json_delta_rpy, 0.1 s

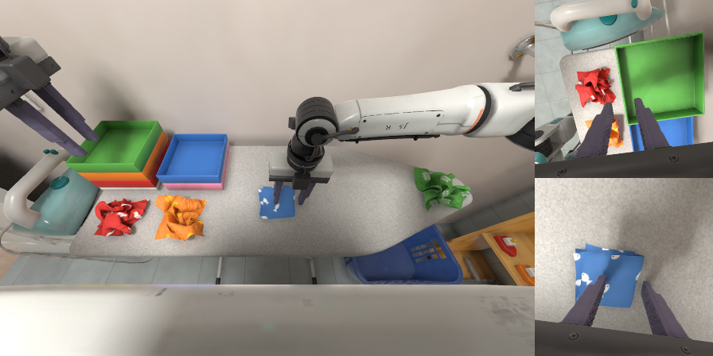R 380 -59 902, 0 7 -100, 0 -100 -7, 58. L 420 390 1078, 0 0 -100, 100 -1 0, 36. Base. Head 0 55. Camera 142 0 1344, 57 0 -82, 0 -100 0

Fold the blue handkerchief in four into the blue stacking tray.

{}
